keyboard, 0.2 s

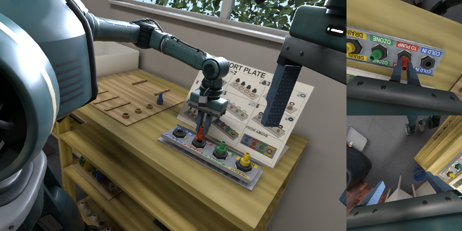R 148 117 193, 0 100 0, -21 0 98, 110. L 150 392 675, 0 100 -1, -81 0 59, 15. Base. Camera 1341, 6 46 88, 99 -13 0

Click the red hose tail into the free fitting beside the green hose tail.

L> d1 f4 w1 x7
